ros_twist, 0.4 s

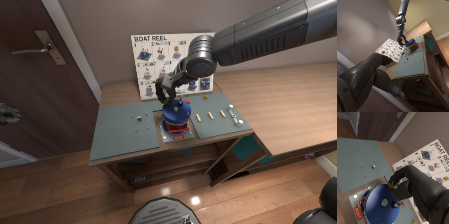R 486 -98 132, -2 -4 -100, 82 57 -4, 10, tips 13 34 124, 24 59 125, 6 60 125, -10 42 56, -22 42 51. L 389 345 186, 21 -45 -87, -37 78 -50, 96, tips 15 12 123, 21 -106 124, 4 -106 125, -13 -107 122, -28 -104 102. Base. Head -13 40. Camera 157 -18 460, 63 -17 -76, -22 -97 4

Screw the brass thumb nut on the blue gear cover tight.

right_twist: {linear: {x: 0.000, y: 0.003, z: -0.002}, angular: {x: -0.03, y: -0.08, z: -1.50}}
right_gripper: {position: 0.000}
right_thumb: {thumb_x: 0.003, thumb_y: 0.000, thumb_z: 0.002}
right_index: {index_x: 0.000, index_y: 0.000, index_z: 0.000}
right_middle: {middle_x: 0.000, middle_y: 0.000, middle_z: 0.000}
right_ring: {ring_x: 0.000, ring_y: 0.003, ring_z: -0.001}
right_little: {little_x: 0.000, little_y: 0.000, little_z: 0.000}
left_twist: {linear: {x: 0.000, y: 0.001, z: 0.000}, angular: {x: 0.00, y: 0.00, z: 0.00}}
left_gripper: {position: 0.096}
left_thumb: {thumb_x: 0.000, thumb_y: 0.000, thumb_z: 0.000}
left_index: {index_x: 0.000, index_y: 0.000, index_z: 0.000}
left_middle: {middle_x: 0.000, middle_y: 0.000, middle_z: 0.000}
left_ring: {ring_x: 0.000, ring_y: 0.000, ring_z: 0.000}
left_little: {little_x: 0.000, little_y: 0.000, little_z: 0.000}
cmd_vel: {linear: {x: 0.000, y: 0.000}, angular: {z: 0.000}}
head: {pan: 0.00, tilt: 0.00}
